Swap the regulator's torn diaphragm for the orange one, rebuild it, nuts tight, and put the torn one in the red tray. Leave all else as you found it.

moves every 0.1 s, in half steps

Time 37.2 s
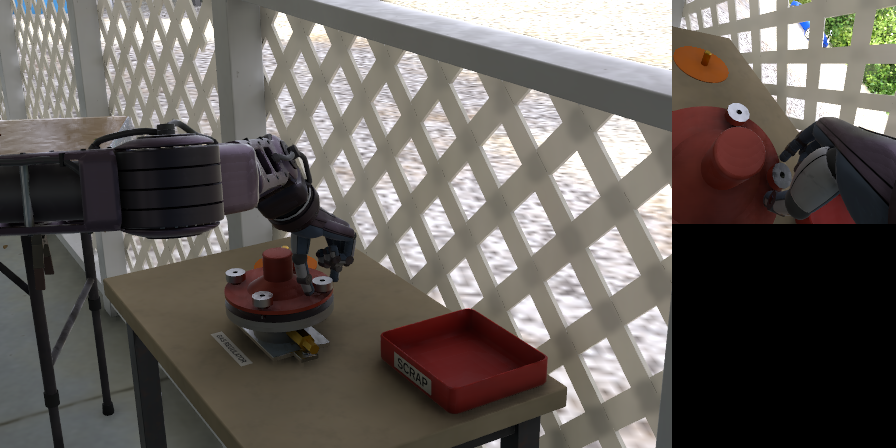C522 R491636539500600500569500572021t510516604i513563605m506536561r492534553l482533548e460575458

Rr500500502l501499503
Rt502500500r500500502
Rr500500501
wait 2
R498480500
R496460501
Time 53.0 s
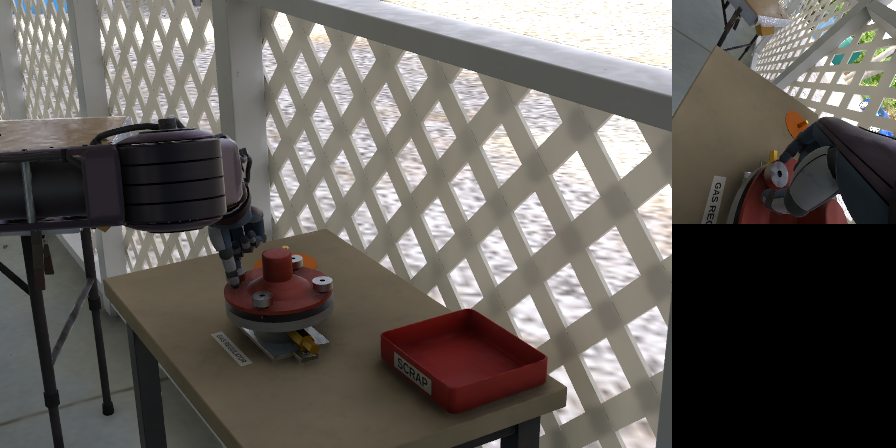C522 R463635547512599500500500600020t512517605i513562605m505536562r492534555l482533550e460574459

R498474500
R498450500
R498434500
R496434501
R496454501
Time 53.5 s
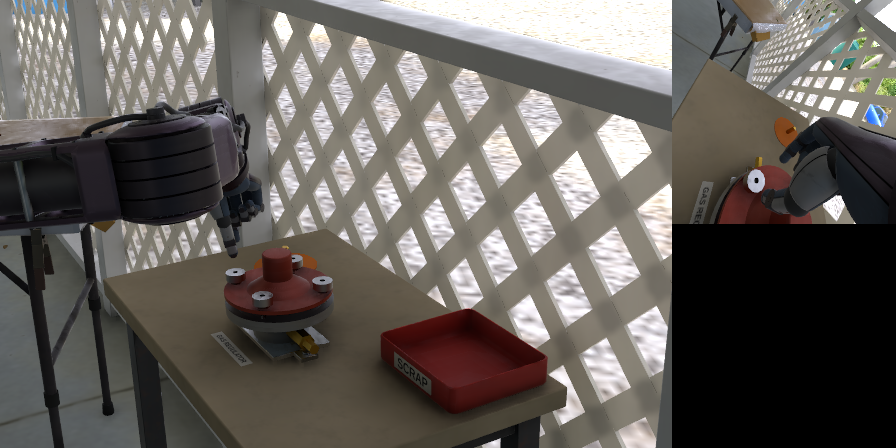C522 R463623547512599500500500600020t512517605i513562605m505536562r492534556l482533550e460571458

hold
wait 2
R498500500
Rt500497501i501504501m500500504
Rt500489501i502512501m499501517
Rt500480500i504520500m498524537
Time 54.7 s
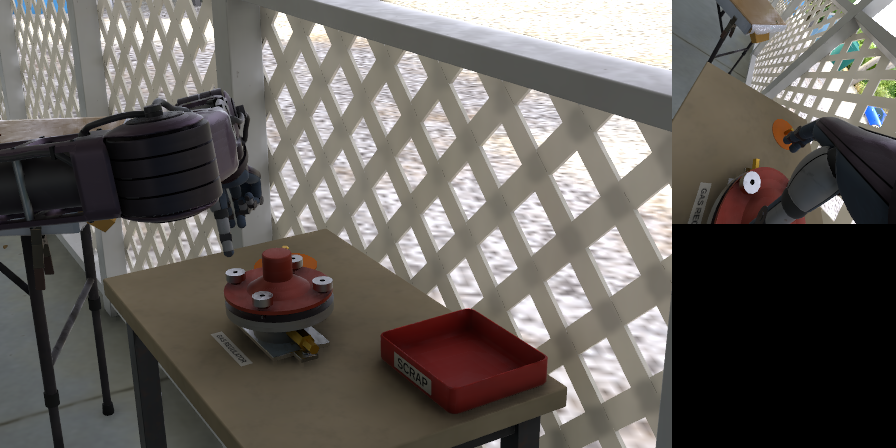C522 R463622547512599500500500600080t513490603i519589604m505588605r492534556l482533550e459570458

hold
hold
R498502500500512498500t500505501i500495501m500494500
R498506502499526496500t500513501i500488501m500488500
R498510502499534496500t500513501i500488501m500488500
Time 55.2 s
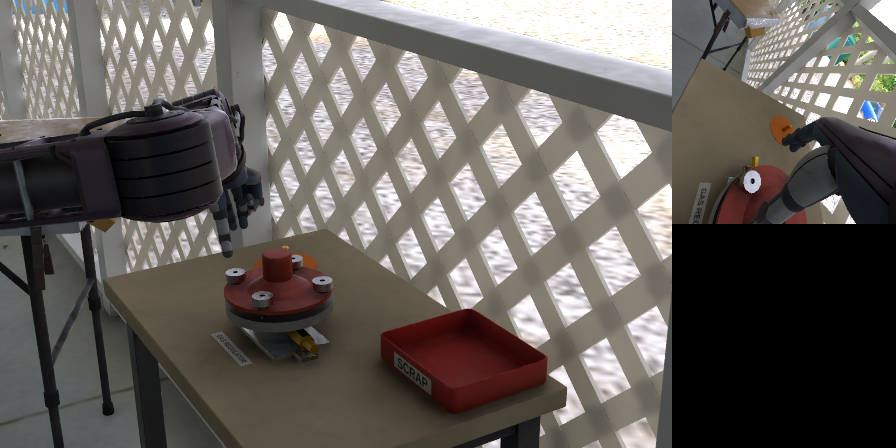C522 R463623547513599499508500600078t513493604i520584606m505584605r492534556l482533550e459570458

R498510502499534496500i500492499m500488500
R498510500500534498500t500506500i500492499m500488500e501492516
R498510502500534498500t500509499i500490500m500488500
R496510503500534498500t500502498i500488500m500490500
R496512503497534496500t500509499i500495500m500495500
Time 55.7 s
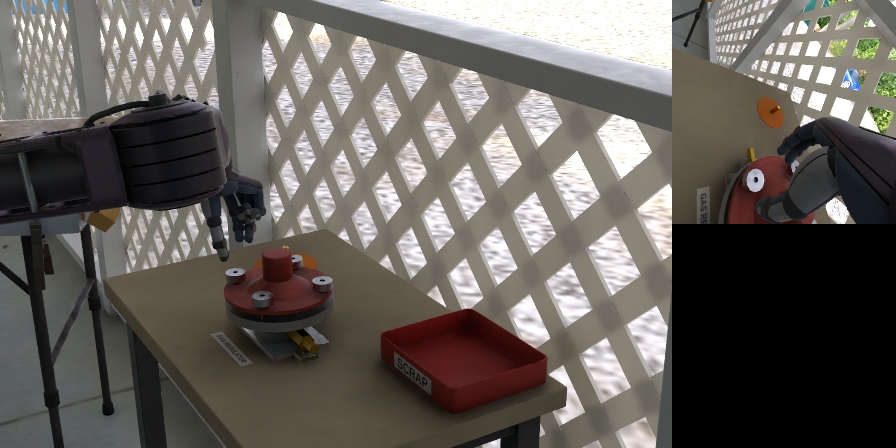C522 R463625547514599495535500594046t513508605i520567606m505566605r492534556l482533550e460569462

R496510501497534496500t500503500i500495500m500497500
R498510500497534496500t500504500
R498510500500534498500t500504500
R498512502500532498500i500498500m500498500
R498518502500524498500t501518497i499491498m500491498r500500498l500500498
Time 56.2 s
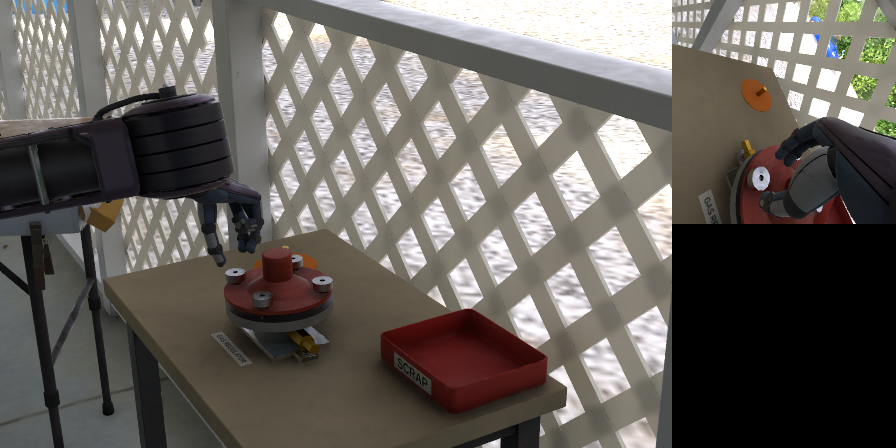C522 R463628547513599490560500580035t513514604i520562606m505563605r492534556l482533550e461569469

R496528501500512498500t500507499i500497499m500496499r500500499l500500499
R498532498t499499500i500502500m500502500r500500501l501500500
R498530498i501506501r500500501
R498518500
hold
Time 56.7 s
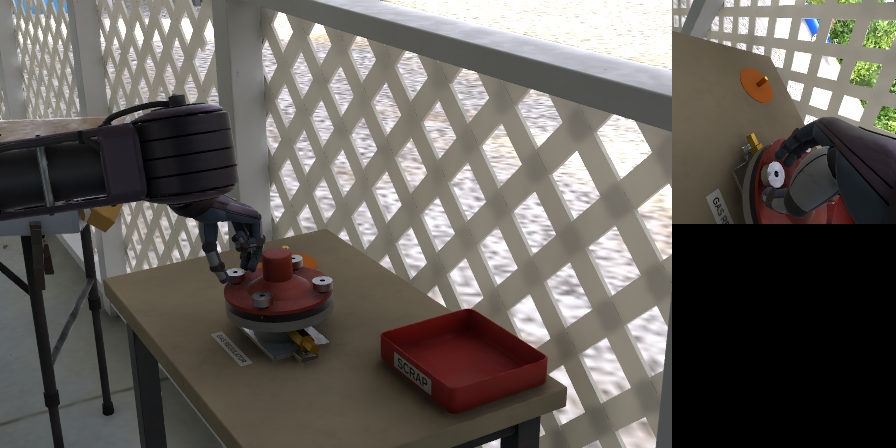C522 R463635547514598489564500576032t512517604i520562605m505562605r492534555l483533550e462572471

hold
R498500500
hold
R502500498t501505500i500497500m500498500
R509498492t502520495i499490498m500491497r500500498l500500499
R510498480t501510498i499495499m500496499r500500499
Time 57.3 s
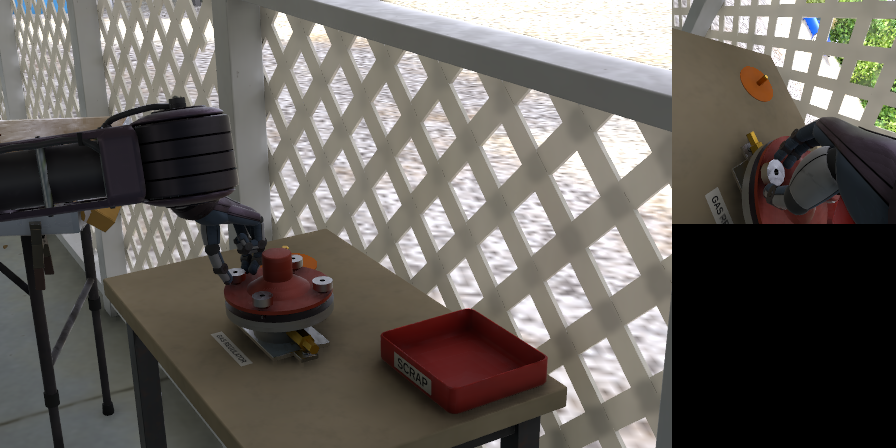C522 R464635546514598489564500577021t513524603i520557605m505557604r492534555l482533549e462572470

R506498466t500497501i500501500m500501501r500500501l500500501e495498462
R482500481t499491502r500500501l500500501
R452502517t499491502i500502501r500500501
R452502550t500497500i500497500
R481500564i501493500
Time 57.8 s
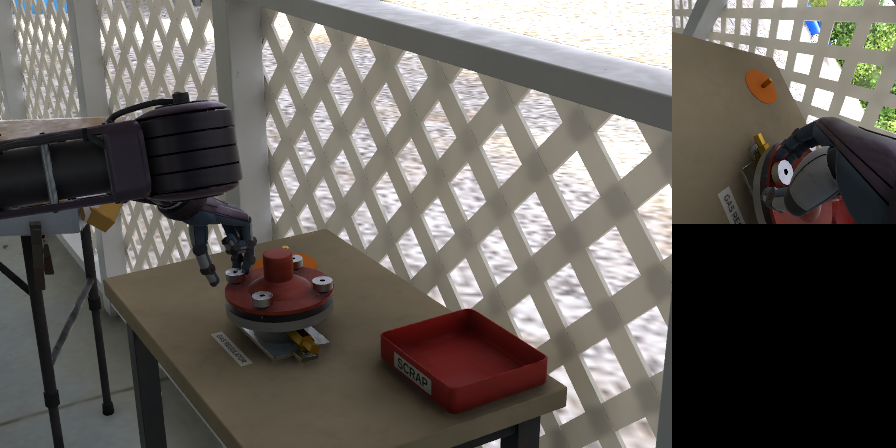C522 R459635548514598489564500576032t512518604i520562606m505563606r492534556l482533550e462571473

R525498538m501495499
R561498487
R553498445e495504430
R516500432t494502500
R471502463t491507500
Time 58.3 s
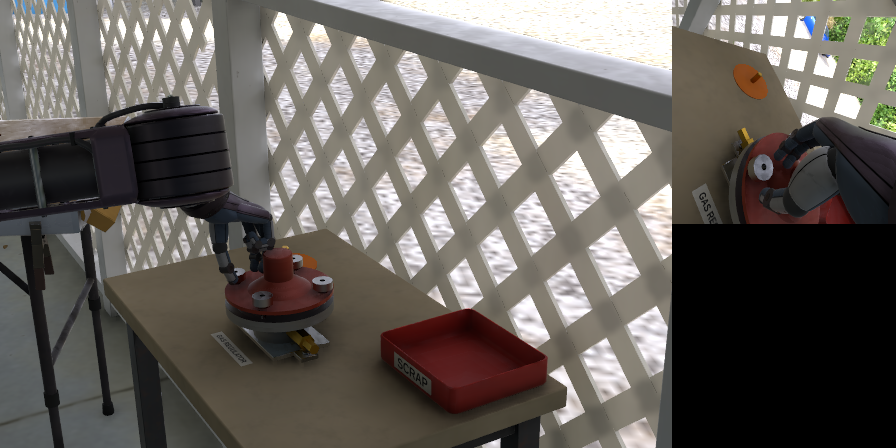C522 R466634543514598489564499577030t514517604i520560606m506560605r491534556l482533550e461571468

R434508508
R442506549t499501500
R478502565i500493499
R523500538t501499500
R561498487500500500500i500499500e498502468
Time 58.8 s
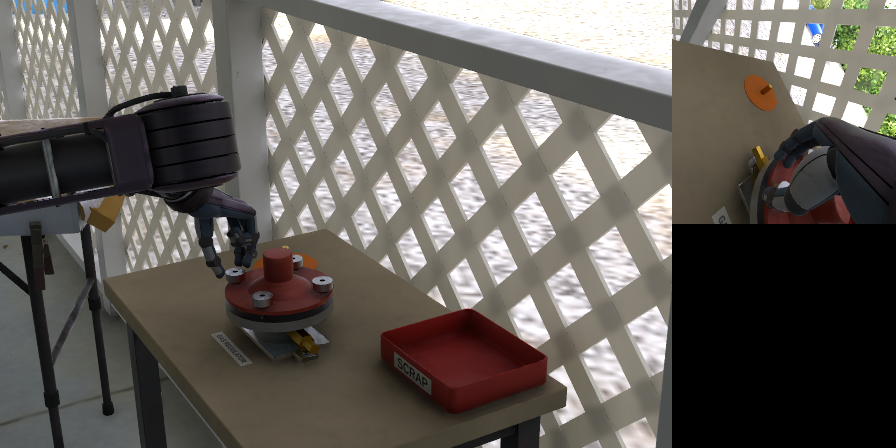C522 R463635552514598489564500577029t514518605i520560605m506560605r492534556l482533550e462571477

R553498445e495504432
R516500432t494502500e494508426
R469502463t491508499e497506472
R433508510t497503500e503498536
R442506549t500501500e504490575
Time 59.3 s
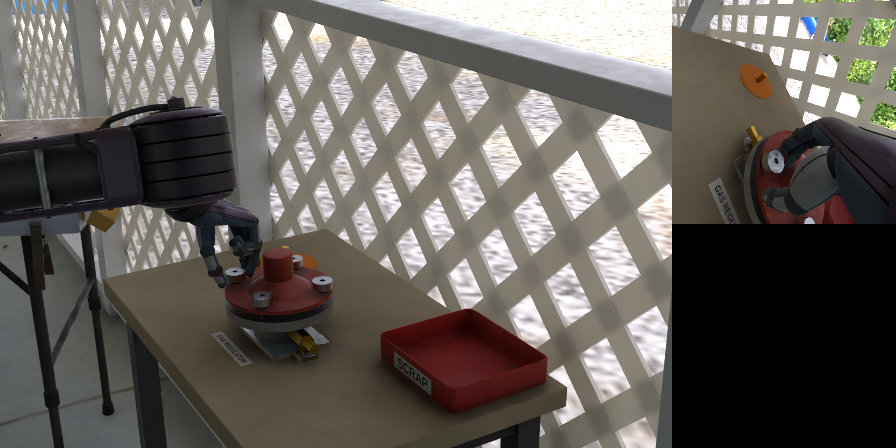C522 R461634545514598489565499576033t512519605i520566606m505563606r492534556l482533550e462572469

R478502565i500494499
R525498536i500497499
R563498486
R553498445
R516500432
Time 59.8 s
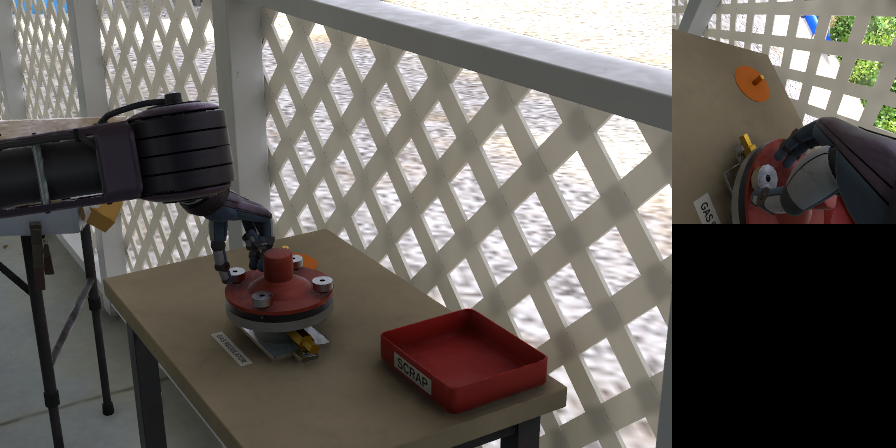C522 R467634546514598489565500576033t517514605i520560605m506560605r492534556l482533550e462572471

R469502463t491508499i500501500
R433506510t497503499e502490534
R442506551t499501500
R478502565i501494500
R523498536i500496500
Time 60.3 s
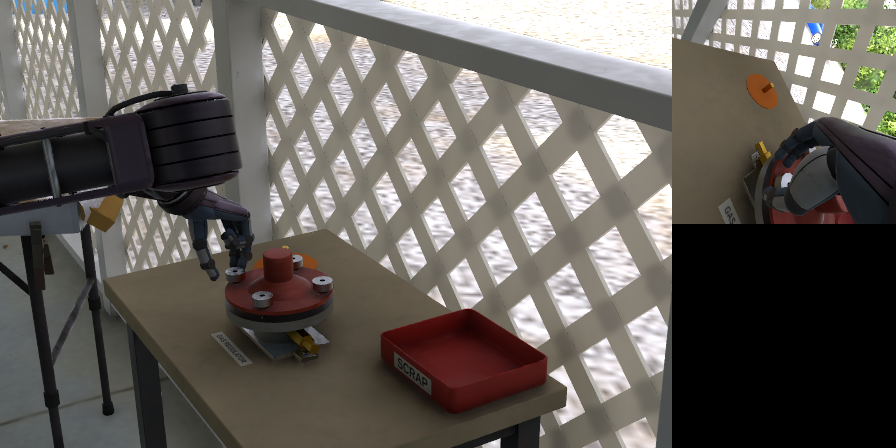C522 R460635551514598488565500576029t512519605i520561605m506561605r492534556l482533550e462570476

R561498487i500499500
R553498447
R516500432
R469502463t491508499
R431506511t498502499e503492536
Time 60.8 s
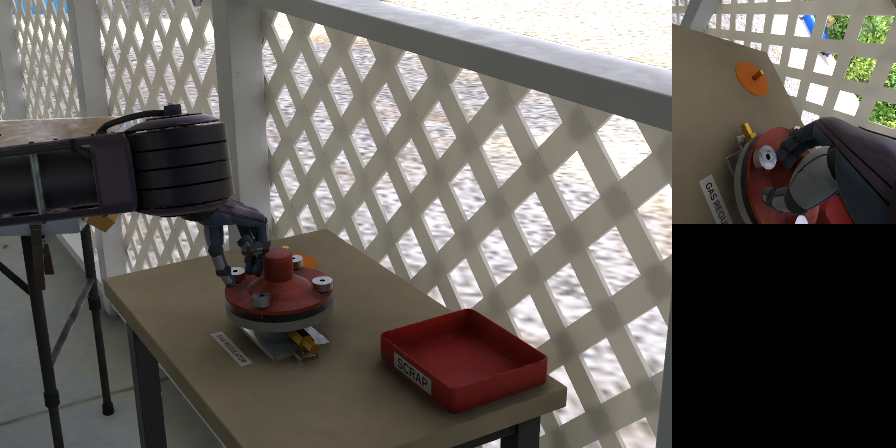C522 R464634542514598489565499576030t512519605i520563606m506560605r492534556l482533550e461572466

R440506552
R478502565t501499500
R525500536i500496500
R563496486i500499500
R553498447
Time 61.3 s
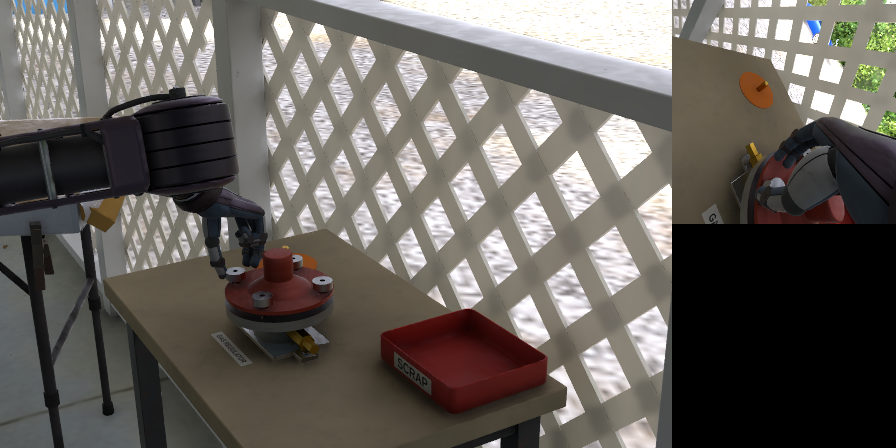C522 R465634549513598488564500576035t521512605i520560605m506560605r492534556l482533550e462571475

R514500432t494503500
R467502463t492508499e497498470
R431504513t498503500
R440504552t500501500
R478502567
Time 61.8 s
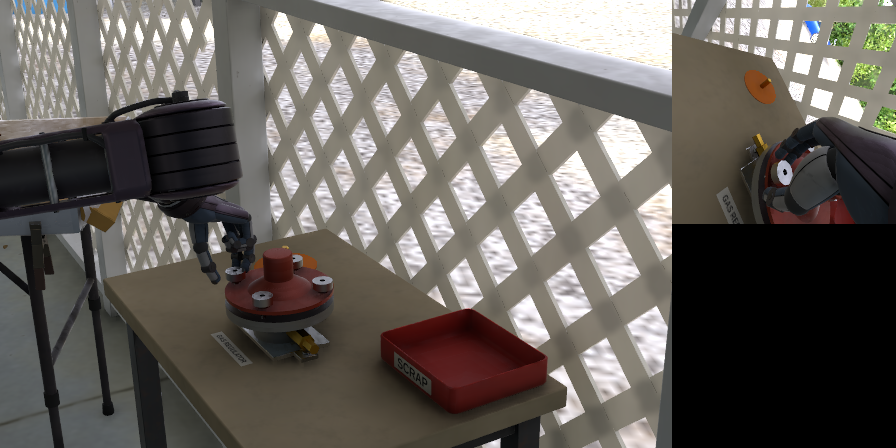C522 R459634548514598489565500576031t512519605i520562606m505563606r492534556l482533550e462571473

R507500550
R515498526
hold
hold
hold
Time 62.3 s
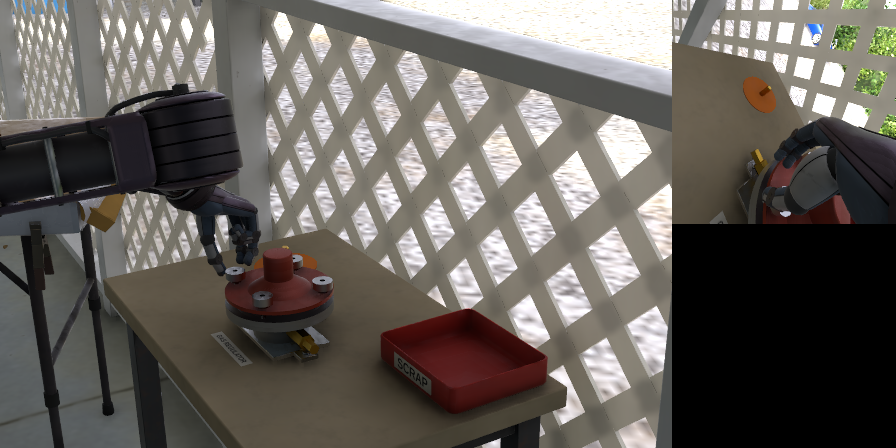C522 R462634553514598489565500576029t512519605i520560605m506560605r492534556l482533550e462571479

hold
hold
R530498474
R553498447e497504429
R534498433
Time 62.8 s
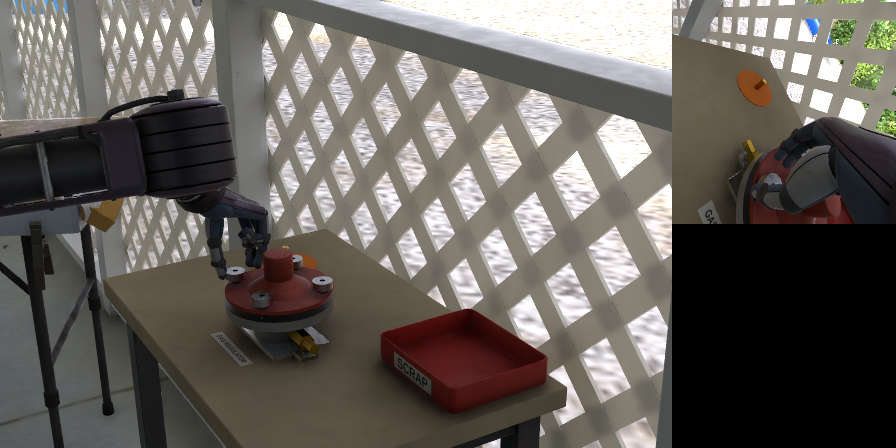C522 R466634548513598488564500576035t522512605i520560605m506560605r492534556l482533550e462571473

R495500440
R449502487t494505499
R431504533t499501500
R457502565
R499500559i500493499e502490553
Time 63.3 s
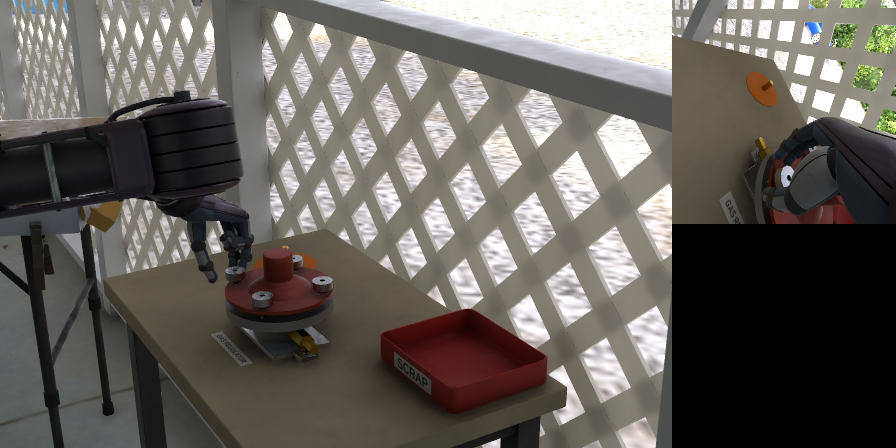C522 R459634550514598488565500576030t512518605i520561605m506562606r492534556l482533550e462571474

R547496514i500498500e499496494
R564498464e497504442
R535498437e496512421
R493502442t492505499e495506440
R447502487t495505499
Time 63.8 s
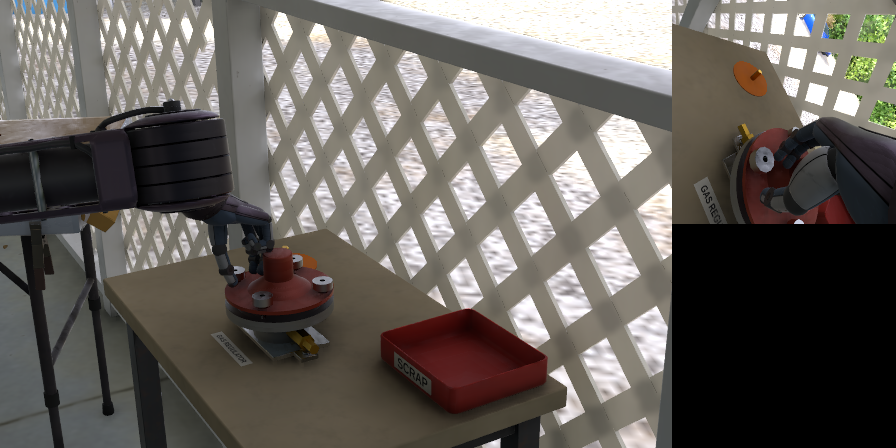C522 R466634542514598489564499576030t514518605i520560606m506560605r492534556l482533550e461572466

R429504535t499502500
R457502563t499500500
R499500559i500493499
R547498512i500499500m500497499
R564498464
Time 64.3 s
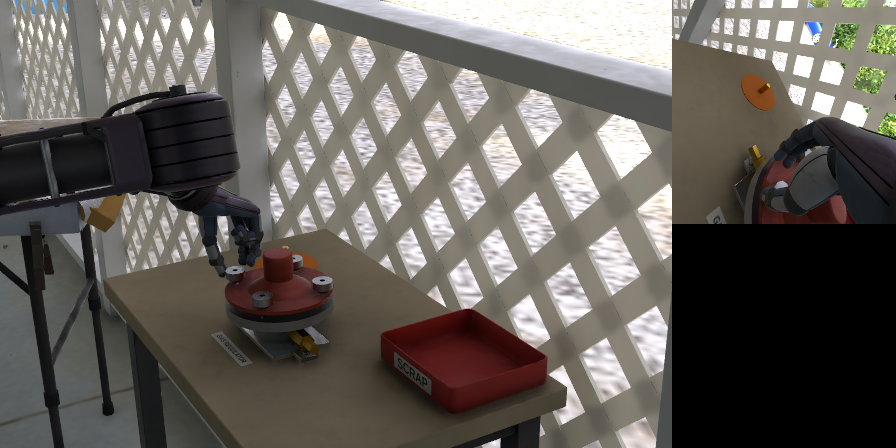C522 R464634551513598488564500577031t518516605i520560605m506560605r492534556l482533550e462571476

R535498437e494504426
R493500442t492506500
R445502490t496505499
R429502535t499502500
R459502563
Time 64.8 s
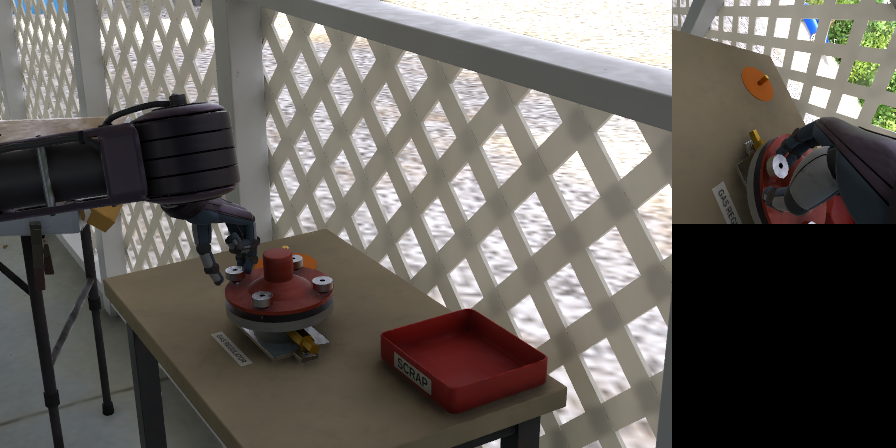C522 R460634546514598489565499576032t512519604i520563606m505565606r492534556l482533550e462571471

R500500557t500499500i500493499
R547498512i500498500
R562498464e497502442
R533498437
R493500442t492506499
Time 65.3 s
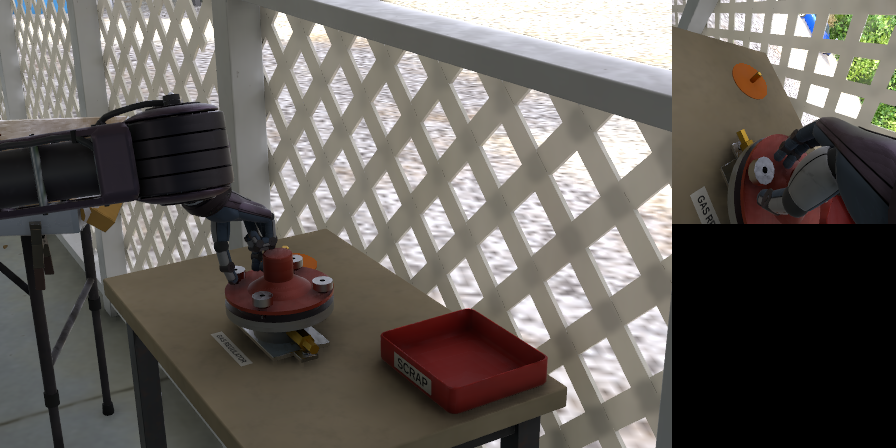C522 R467634544514598489565500576031t514516605i520560606m505560605r492534556l482533550e462571469

R447500489t496505499
R429502535t499502500
R457502563i500498499
R498500557
R547496512e499500494
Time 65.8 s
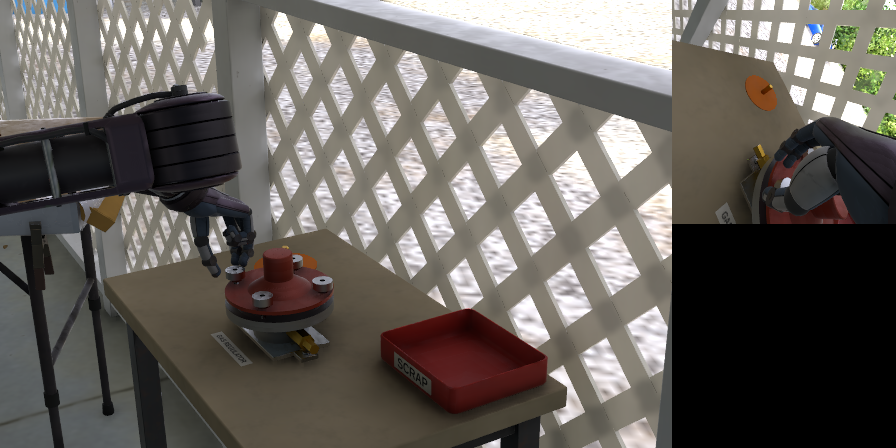C522 R461634552514598488565500576029t512519604i520560605m505561605r492534556l482533550e462571477

R564498464e497504442
R535498437t499500500e494506426
R495500440t492505500
R447502489t495504499
R428502538t499501499
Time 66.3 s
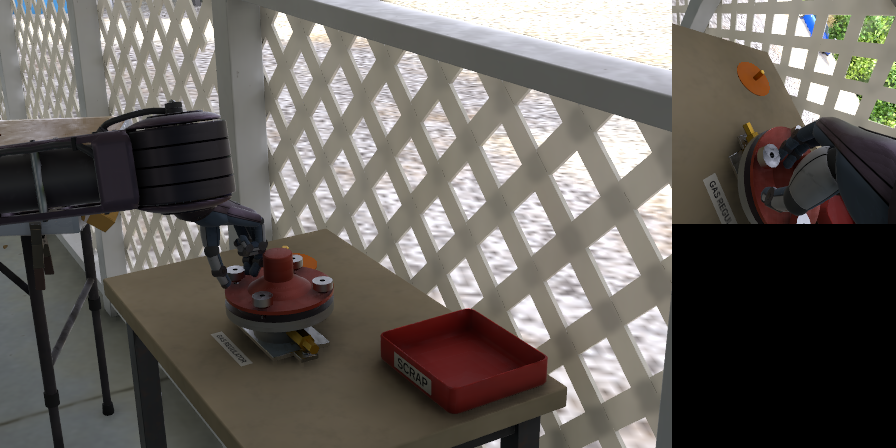C522 R463634543514598489565499576032t513518605i519566606m505560605r492534556l482533550e461572466

R457500565t499500500i501499500
R500500557i501494499e501490551
R549498511
R565498466
R536498453
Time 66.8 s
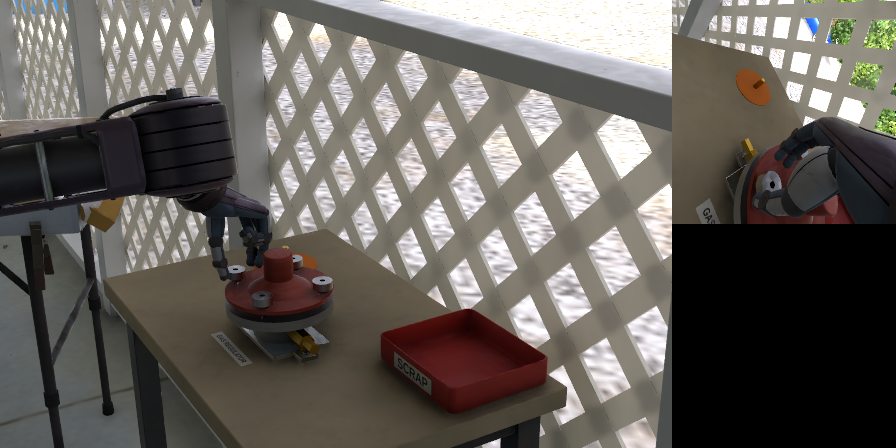C522 R467633547514598489565500576035t515512605i520560605m505560605r492534556l482533550e462571473

R500500469t494509499
R469502498
R466502512t500501499
R478500512
Rt500499500
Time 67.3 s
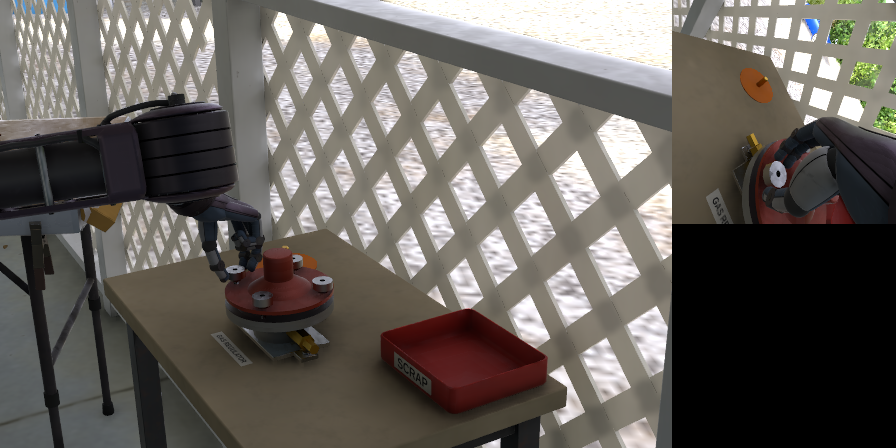C522 R463634547514598489564500576029t512518604i520560605m505560605r492534556l482533550e462572471

hold
hold
hold
R498500502t500504500i500497500m500495500
hold
R498502502t500504500i500497500
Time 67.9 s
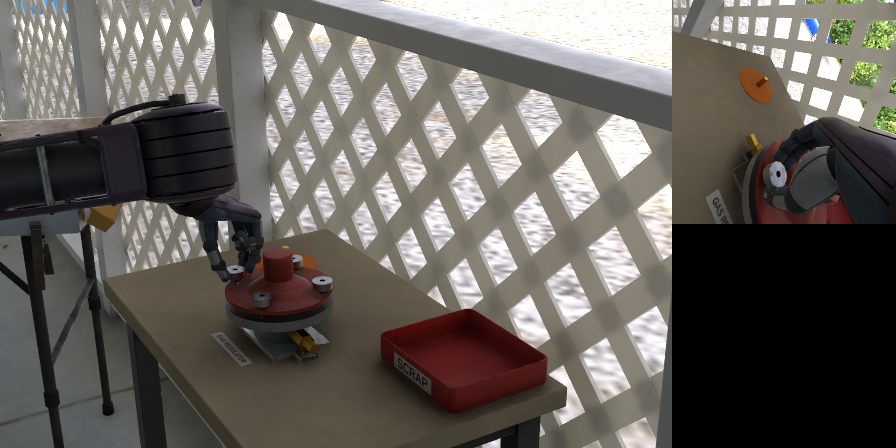C522 R463634547514598489564500576023t512521604i520557605m505556605r492534556l482533550e462572471

Rt500504500i500497500m500495500
Rt500504500i500497500m500495500
Rt500499500i500497500m500498500
Rt500502499i500501500
Rt501507499i499499500m500497499r500500499l500500499
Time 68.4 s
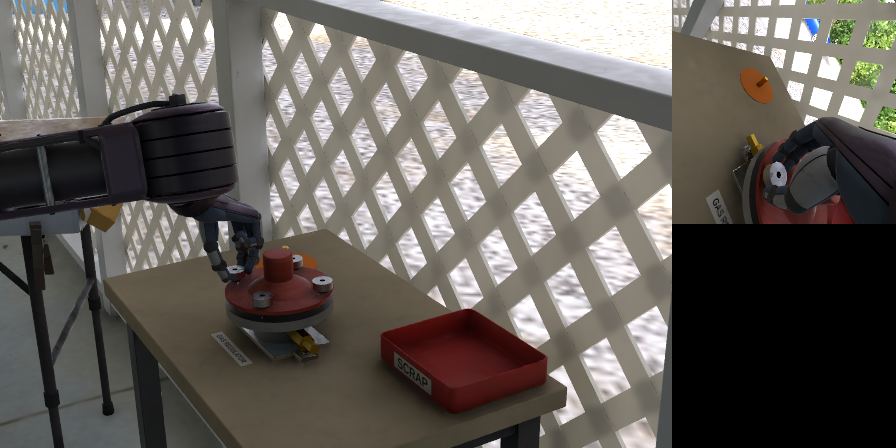C522 R463634547514598489564500576021t512521604i520556605m505554605r492534556l482533550e462572472

Rt501512497i499498499m500496498r500500497l500500498
Rt501513497i499495499m500494498l501500498
Rl501500498
Ri500495499m499493498r500500498l501501498
Rr500500498
Rr500500498l500500498
hold
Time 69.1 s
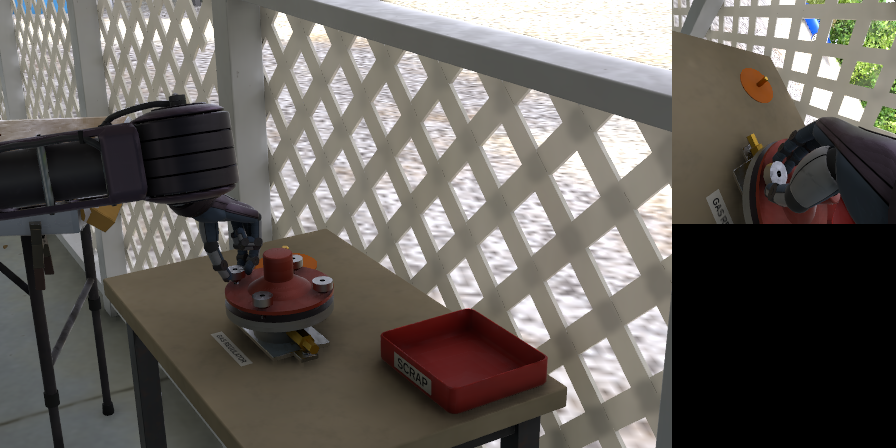C522 R463634547514598489564500576018t512523604i520555605m505553605r492534551l482533546e462572471

R498498500500492500500m500495498r500500498l500500498
R498498500500478500500
R498498500500466500500
R498498500500462500500r500501498l500501498e496498468
R496498501500468500500
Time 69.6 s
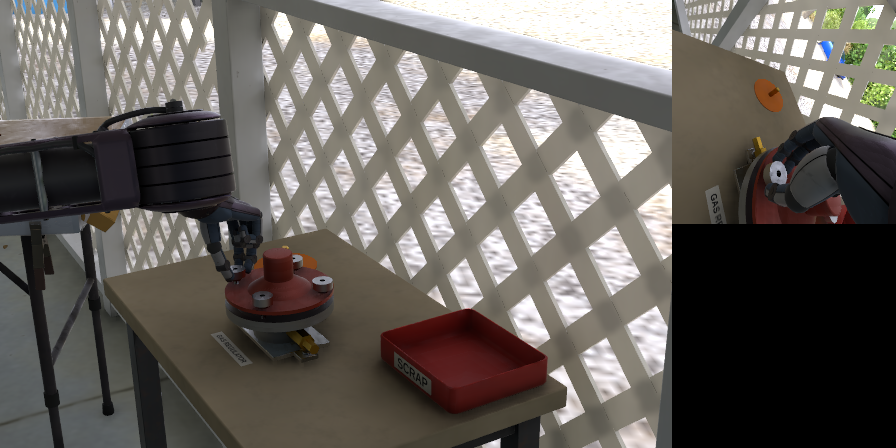C522 R463634547516598492547500588018t512523604i520555605m505553605r492534549l482534544e462572467

R496496501
R498492500
R498490500i499495499r500501499l500501500
R498490500
R498488500
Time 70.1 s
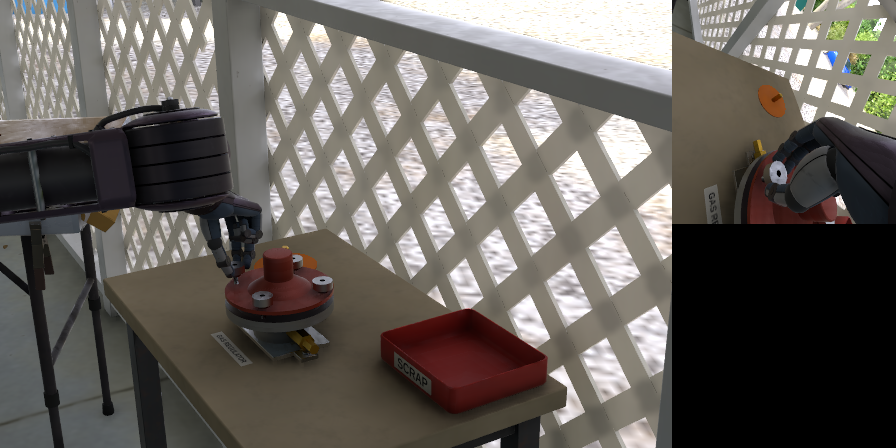C522 R463633547516598493543500590018t512523604i520555605m505553605r492535547l482535543e461571465

R498488500
hold
R496496501
hold
hold
R496488509500498500500
